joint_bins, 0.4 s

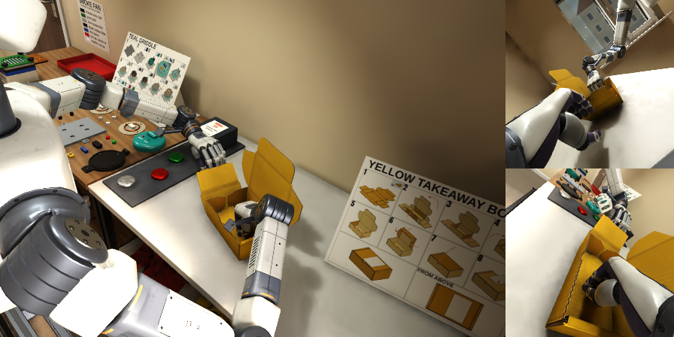R joints 38 26 -48 94 70 -66 -38, 514 -22 817, 2 11 -99, 17 98 11, 0, tips 13 47 122, 21 50 126, 4 50 125, -12 51 122, -27 53 109. L joints 69 51 -97 64 -9 70 66, 548 221 862, 0 -61 -79, 0 79 -61, 36, tips 15 -22 124, 21 -72 125, 3 -72 125, -13 -72 122, -28 -74 109. Torso joints 684. Base. Camera 72 -609 1575, 50 64 -59, 81 -58 6

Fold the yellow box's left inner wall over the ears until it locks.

128 128 128 128 128 128 128 0 127 119 132 129 133 131 127 130 130 128 128 128 128 128 128 129 129 130 135 129 123 129 96 128 128 128 128 128 128 128 128 128 128 128 128 128 128 128 128 128 128 128
